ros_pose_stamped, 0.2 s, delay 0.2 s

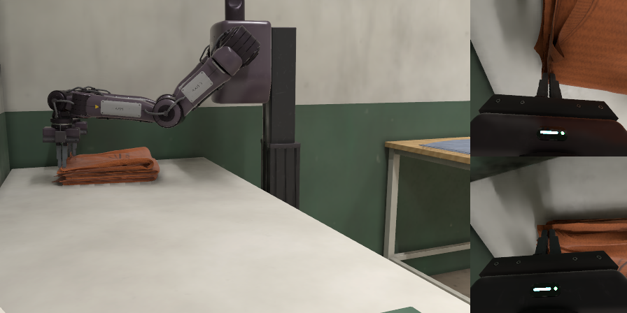R 665 -165 70, 5 0 -100, -100 -9 -5, 4. L 650 77 72, 5 0 -100, -99 -9 -5, 3. Base. Camera 307 1623 341, -15 -97 -16, -99 15 0
right_pose: {position: {x: 0.6652, y: -0.1653, z: 0.0704}, orientation: {x: -0.737, y: 0.676, z: -0.016, w: 0.017}}
right_gripper: {position: 0.0039}
left_pose: {position: {x: 0.6500, y: 0.0774, z: 0.0716}, orientation: {x: -0.738, y: 0.675, z: -0.018, w: 0.018}}
left_gripper: {position: 0.0028}
base: {forward: 0.0000, left: 0.0000, turn_left: 0.000}

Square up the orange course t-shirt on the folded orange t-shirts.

right_pose: {position: {x: 0.6662, y: -0.1657, z: 0.0680}, orientation: {x: -0.737, y: 0.676, z: -0.018, w: 0.018}}
right_gripper: {position: 0.0105}
left_pose: {position: {x: 0.6515, y: 0.0776, z: 0.0689}, orientation: {x: -0.737, y: 0.675, z: -0.021, w: 0.020}}
left_gripper: {position: 0.0119}
base: {forward: 0.0001, left: 0.0000, turn_left: 0.000}
